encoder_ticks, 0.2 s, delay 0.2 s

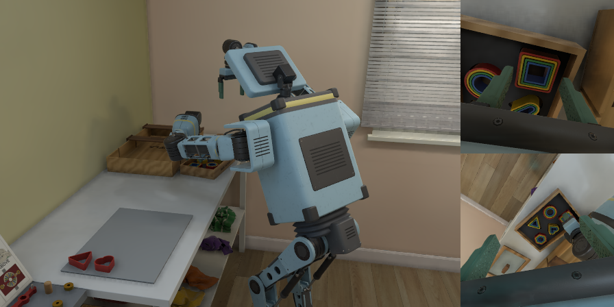R joints 145 3 -71 73 -67 116 -100, 432 20 411, 0 0 -100, 0 100 0, 110. L joints 103 22 -72 77 74 -99 -9, 589 132 73, 0 0 -100, 87 49 0, 64. Torso joints 399. Base. Camera -1098 1235 841, 74 -58 -35, -62 -79 1
3701,2085,1236,2878,1289,3362,906,110,3221,2302,1229,2923,2893,923,1944,64,399,0,0,2048

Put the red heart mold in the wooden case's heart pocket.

3702,2086,1236,2878,1289,3363,906,110,3202,2455,1274,3115,2937,876,1993,64,399,0,0,2048
